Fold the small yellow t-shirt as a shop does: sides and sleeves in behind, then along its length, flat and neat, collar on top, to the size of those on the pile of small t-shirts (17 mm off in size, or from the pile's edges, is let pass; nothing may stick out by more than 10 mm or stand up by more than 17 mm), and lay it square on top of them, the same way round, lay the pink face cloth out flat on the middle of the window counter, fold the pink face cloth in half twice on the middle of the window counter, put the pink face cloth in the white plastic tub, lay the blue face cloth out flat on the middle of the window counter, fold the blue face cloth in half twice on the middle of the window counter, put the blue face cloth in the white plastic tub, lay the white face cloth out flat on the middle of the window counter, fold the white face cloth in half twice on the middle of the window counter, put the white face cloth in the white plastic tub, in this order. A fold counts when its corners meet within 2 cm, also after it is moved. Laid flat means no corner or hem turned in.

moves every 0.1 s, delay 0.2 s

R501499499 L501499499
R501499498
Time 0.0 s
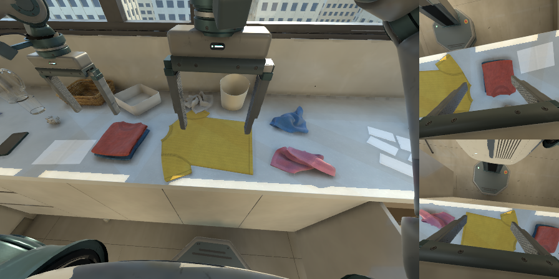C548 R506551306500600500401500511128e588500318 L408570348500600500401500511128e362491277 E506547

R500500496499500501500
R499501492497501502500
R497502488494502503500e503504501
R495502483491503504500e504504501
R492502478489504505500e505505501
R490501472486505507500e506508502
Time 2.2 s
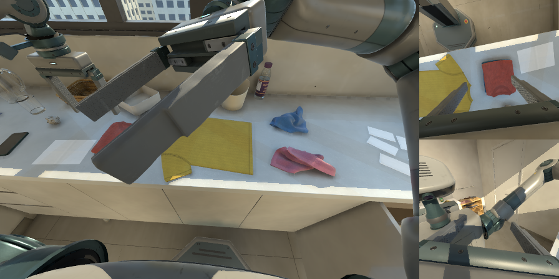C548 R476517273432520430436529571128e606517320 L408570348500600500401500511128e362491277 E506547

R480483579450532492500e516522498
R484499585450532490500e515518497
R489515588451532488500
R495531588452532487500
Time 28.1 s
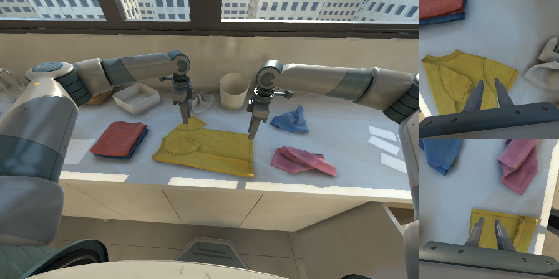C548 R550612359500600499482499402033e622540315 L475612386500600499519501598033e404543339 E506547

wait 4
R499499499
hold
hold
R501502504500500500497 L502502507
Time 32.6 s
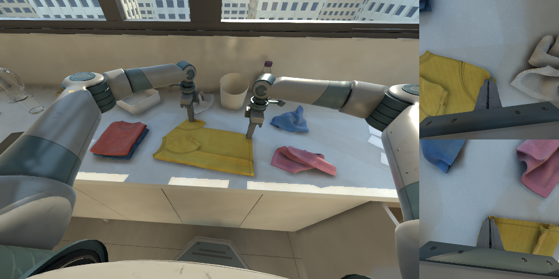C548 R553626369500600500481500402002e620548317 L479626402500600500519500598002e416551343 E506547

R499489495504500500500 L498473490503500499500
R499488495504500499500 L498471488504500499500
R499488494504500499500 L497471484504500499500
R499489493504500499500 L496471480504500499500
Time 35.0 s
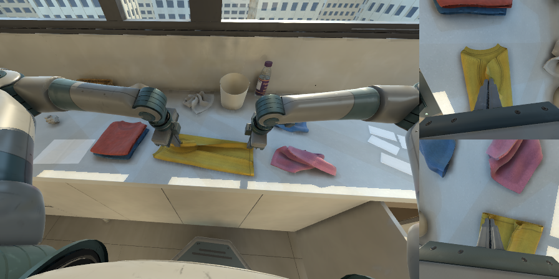C548 R549622351506595531482531407002e627542312 L469616349506595531518469593002e380543326 E506547

L500510497
hold
R500500499
hold
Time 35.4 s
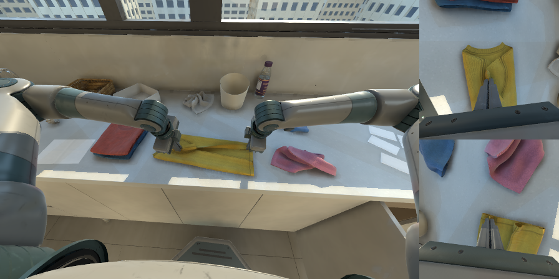C548 R549623350506594534482534408002e627544312 L469621347506594533517466593002e380547326 E506547

hold
R500499498496500500510 L499500498497500500510
R500499496492500501518 L499499497493500501517
R500499495490500502500 L499499495490500502500
R499499493489500502510 L500498494489500502510
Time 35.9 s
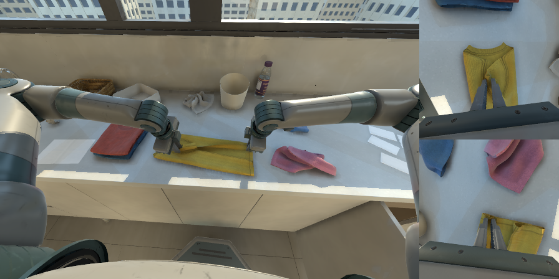C548 R549623350506595531482532407020e627544313 L468621347506595532518468593020e380547326 E506547

R499499493489500502500 L500498492488500502500
R499498492489500502500 L499498491489500502500
R498498490490500502500 L499499489490500502500
R498499489492500502500 L500499487492500501500
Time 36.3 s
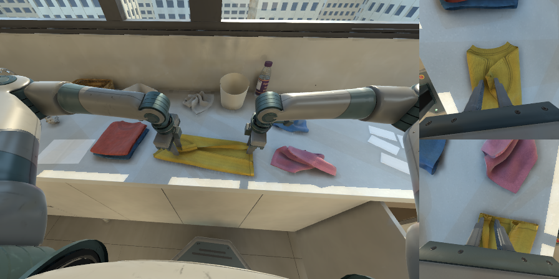C548 R549623348504598519482519404030e627543312 L468621345504598519518481596029e381546327 E506547

R498500487493500501500 L501499485493500501500
R498500487494500501500 L502499484494500501500e504497503
R498500486494500501500 L502500482494500501500
R498500486494500501503 L502500483495500501503
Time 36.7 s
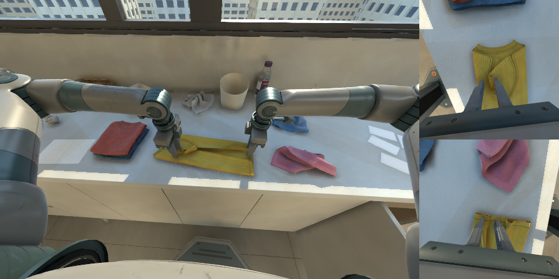C548 R548623344502600509481509402030e627544312 L468621341502600509518491598029e382545328 E506547

R498500487495500501500 L502500484494500501500
R498499487495500501500 L501499486495500501500
R497496489 L500496489496500501500
R495491490498500500497 L498491491
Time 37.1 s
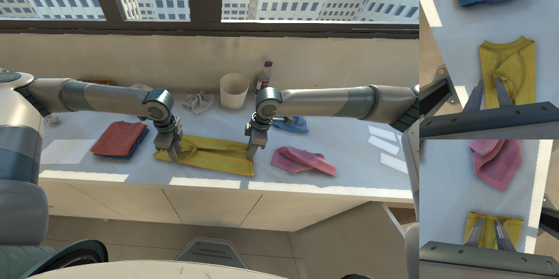C548 R547624340501600503481503402033e627544313 L469622336501600503519497598032e384545329 E506547

R492482492499500500500e495488503 L496484493
R489474493e492481504 L495478494
R487466494 L493472495
R487465494 L493471496
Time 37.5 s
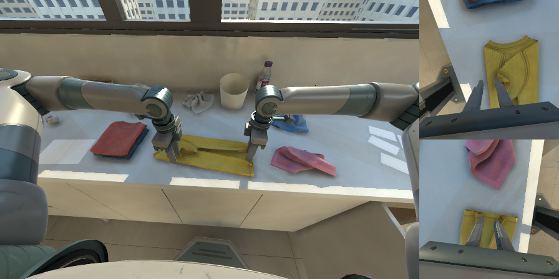C548 R545620337500600500481500402030e626543313 L468618333500600500519500598032e384544328 E506547

R491473496 L495477498
R496486497500500500503
hold
R500499500
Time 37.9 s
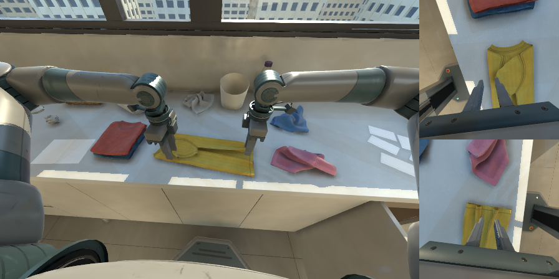C548 R542610336500600500481500402030e623535314 L466610332500600500519500598032e381538326 E506547

hold
L500499498
hold
hold
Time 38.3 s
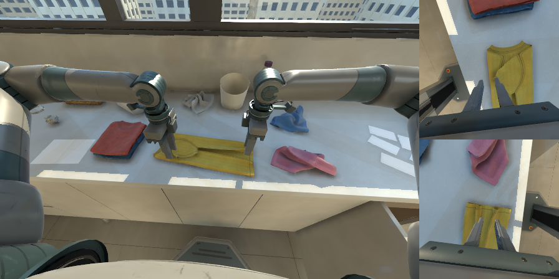C548 R541609336500600500481500402033e623535314 L466609333500600500519500598032e381538326 E506547

hold
R496498497500503500500 L500499503500503500500
R492497496500506500500 L500498507499506500500
R488496495501509500500 L499497510499509500500
R486496495501510500500 L499497512499510500500
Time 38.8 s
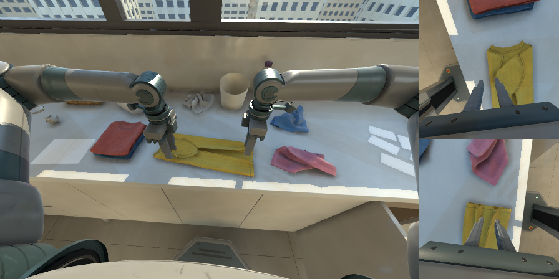C548 R541609336500600500481500402033e623535314 L466609333500600500519500598032e381538326 E506547

R483496495501511501500 L499496513499511500500
R481495495501512501500 L499496514499512500500
R479496495501514501500 L499496515499514499500e502500501
R478496494501515500500 L498497516499515499500e502500501
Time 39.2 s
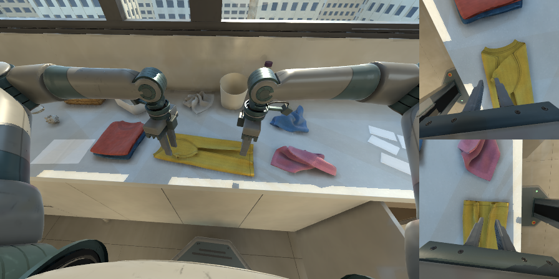C548 R536608335500600501470501405033e619534316 L465609337500600498530501595032e381538326 E506547

R475496494502516500500 L498497517499516499500e501499501
R473496495502516501500 L497497518499516499500
R471496496502517501500 L497497518499517500500
R470497496501518501500 L497498518499517500500
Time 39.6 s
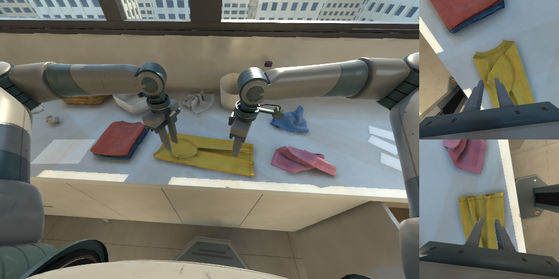C548 R529607333500600502454502411033e612532320 L465608342500600497546503589032e382538326 E506547

R468497497501518501500 L498498518499518500500
R466498497501519501500 L497498518499519499500
R464498498502519501500 L497498518499519499500
R462498498502520501500e461494511 L496499518499520499500
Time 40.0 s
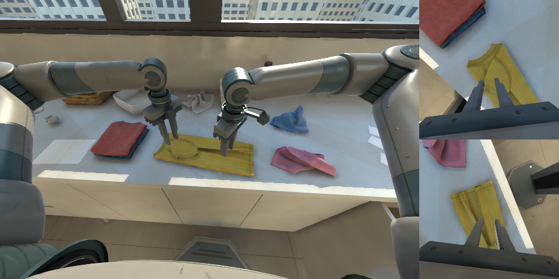C548 R519607332500600504437503422033e603530324 L464607349500600495563504578032e383539327 E506547

R461498499502520501500e459494510 L496499517499520499500
R461498500502520501500e458495509 L496499517499520500500
R460498501502520501500e458497508 L496498516499520500500
R460499501502519501500e457496506 L496499516499520500500
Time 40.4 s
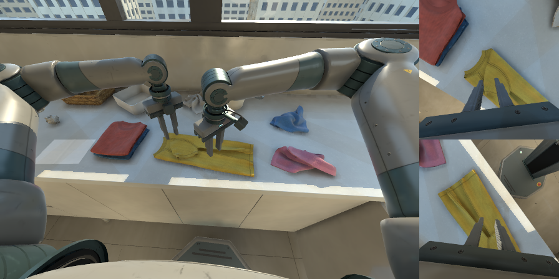C548 R506606332500600506421504439033e590528328 L463607355500600493579504561032e384540328 E506547

R460499502502519501500e457498505 L496500515499519499500
R460500502502519501500e459500504 L495501514500519499500
R459501503501519502500e459502503 L495503513500519498500
R459503504501518502500 L495505512500519498500
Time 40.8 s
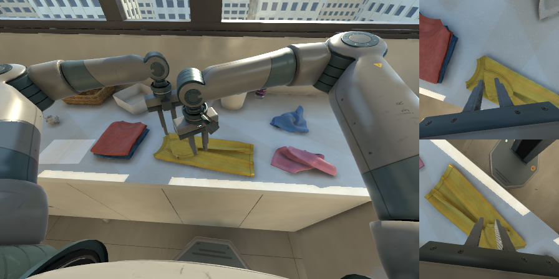C548 R492606333502600508409505459033e575526330 L461607361499600491591505541032e386541329 E506547

R459507505501518502500 L496508512500518499500
R459510505501517502500 L495509511500517499500
R460512505501516502500 L495511511500516499500
R461513506501515502500 L495511510500515499500
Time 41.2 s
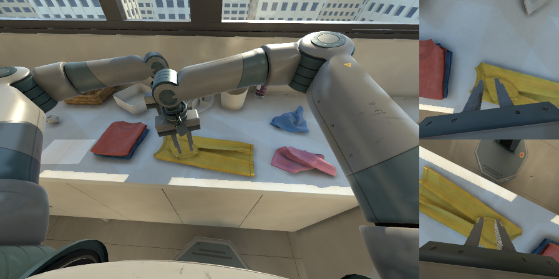C548 R478607335502600508402504480033e561527331 L459609366499600491598503520032e386543330 E506547

R463513506501515502500 L495511508500514499500
R464514506501514502500 L496511507501514499500
R467514506501513502500 L496510506501513499500
R469513505501512502500 L496510506500512499500
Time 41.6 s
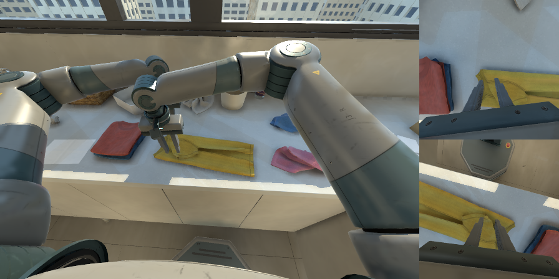C548 R465612337502600508400502499033e547531331 L457613369498600491600502501032e387545330 E506547

R472511505501510502500e470510494 L497509505500510499500
R475510504500509501500 L497508504500509499500e500503500
R483506503500506501500
hold
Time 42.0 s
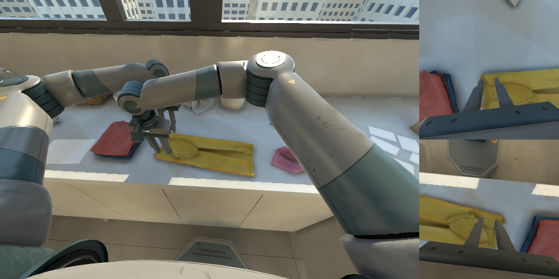C548 R454617339502600508401501513033e536535329 L456617372498600491599500487032e387548330 E506547

L501499500500501500500
hold
hold
hold
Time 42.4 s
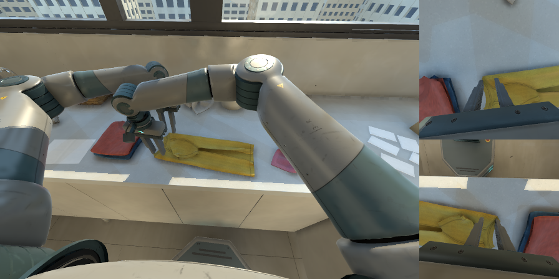C548 R449618340502600508402500519033e532536328 L455618373499600491598500482032e387547330 E506547

hold
hold
L502498498
R502498499
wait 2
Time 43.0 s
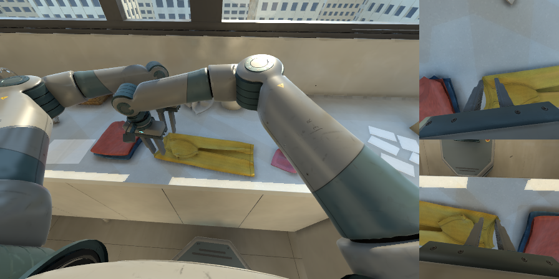C548 R449618341502600508402500518033e532536328 L455618373499600491598500482032e387547330 E506547

hold
R501503499 L501503498
R502507498 L502507498
R503511498 L502511498
R503512498 L502512498
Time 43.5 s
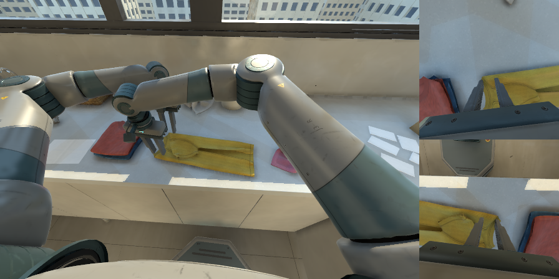C548 R450619341502600508402500518033e532536328 L456619373499600491598500482032e387547330 E506547

R502512499 L502512498
R501511499 L502511497
R501510499 L502510498
R501508499 L501508498
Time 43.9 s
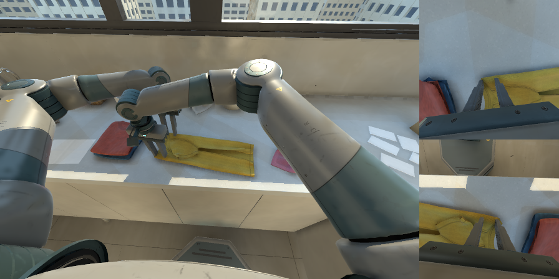C548 R450623340502600508402500518033e532539329 L456623372498600491598500482032e387550330 E506547

R501505499 L501505499
R501503499 L500503499
R501502499
hold
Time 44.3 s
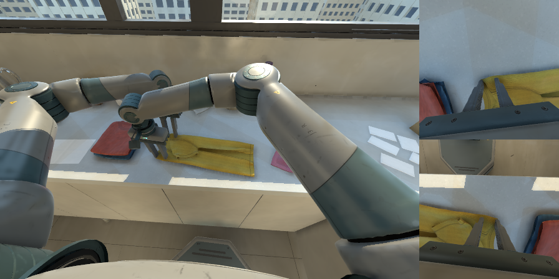C548 R450626341502600508402500518033e532541329 L456626372499600491598500482032e387551330 E506547

hold
R502501499500500500495 L502502499500500500496
R503501498500500500490 L503502499500500501490
R504501498
R505501499500500500494 L503502498500500501494
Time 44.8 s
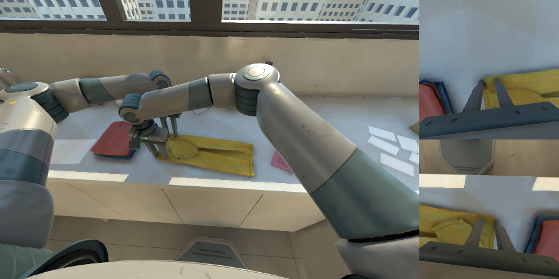C548 R450626341502600508402500518028e532541329 L456626372499600491598499482031e387552331 E506547

R505501499 L504502498
R505501499500500500494 L504502498500500500494
R505501498 L504502498
R505501498501500500496 L504502498500500500496
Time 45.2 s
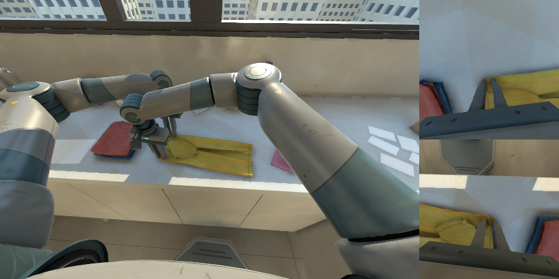C548 R451626341502600508402500518017e533541329 L457626372499600492598500482017e388552331 E506547

R505501498 L505502498
R504501498500500500495 L504502498
R504501498 L504502498
R504501498 L504502498
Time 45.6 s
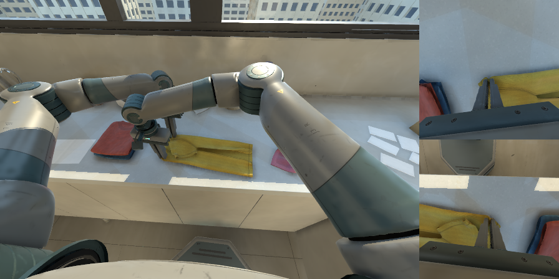C548 R452626340502600509402500519007e534541330 L458626372499600492598500482006e388552331 E506547

R504501499 L504502498
hold
hold
hold
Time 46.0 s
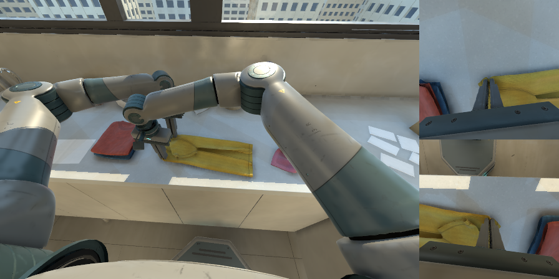C548 R453626340502600508402500519004e535541330 L459626372499600492598500482006e389552332 E506547

R505496498 L504497498
R508491498 L508491497
R511485497 L511486497
R512482497 L513482496500500500495
R513480496e511486501 L513479496
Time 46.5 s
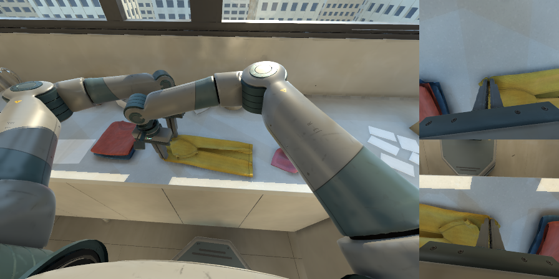C548 R454625340502600508402500519004e537540330 L460625371499600491598500482006e390551332 E506547

R513479496 L514478496e511488506
R514478496 L515478496e513487507
R516477495 L516477496
R518477496 L518477495
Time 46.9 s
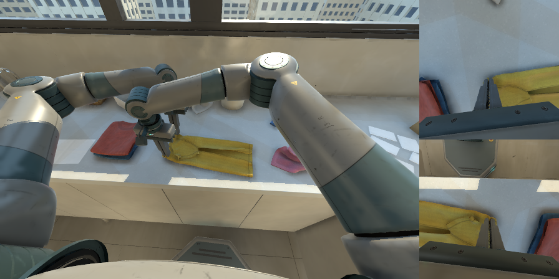C548 R458619339502600509402500519004e541535330 L464619370499600491598499482003e392548333 E506547

R519476495 L519476495
R520475495 L520475495500500501500
R522474494 L521474495
R523473494500500501500 L523473495500500502500
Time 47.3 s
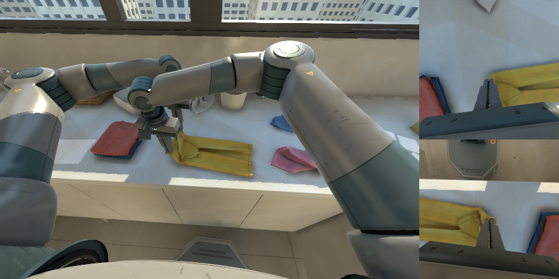C548 R464612338501600508402500519004e546530331 L470611369499600492598500482003e395544335 E506547

R524473494500500502500 L525472495
R526473494500500502500 L526472494501500502500
R528473494500500502500 L527473494501500503500e527481508
R529474493500500502500e534484496 L528474493
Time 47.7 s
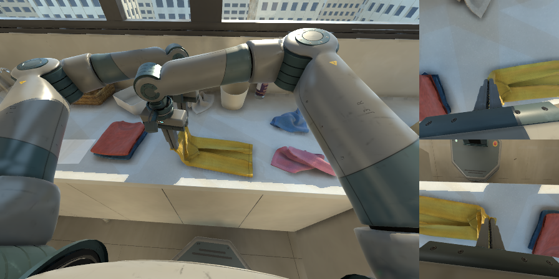C548 R471603336500600509402499518004e555524330 L477603368497600491598501482003e402539338 E506547

R530475493500500503500 L529476492500500503500
R531478492501500504500 L532478492501500503500
R533481492501500504500 L534481492501500505500
R536484492501500505500 L536483492501501506500
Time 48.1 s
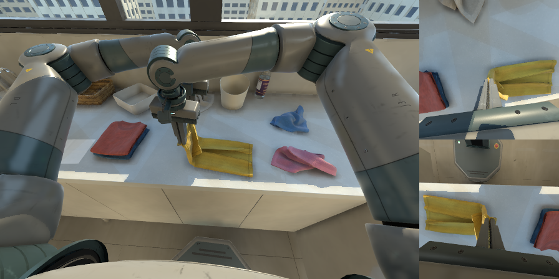C548 R480594334497600509402496518004e566518329 L486594366494600492598504482003e411533340 E506547

R538486492500500506500 L537486492501501506500
R538491491500500506500 L537490492501500506500
R534496491500500506500 L535495492502500506500e544485503
R523499493 L524499494e532487501
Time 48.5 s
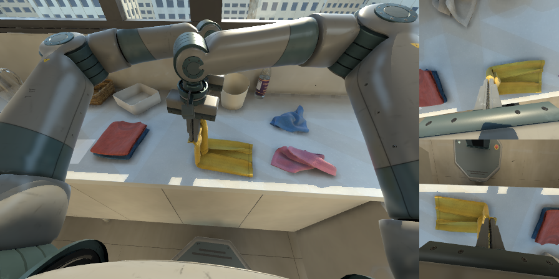C548 R491588332492599511402490518004e581516327 L497588364488599493598510481003e424528343 E506547

R512499496
hold
L499499499
hold
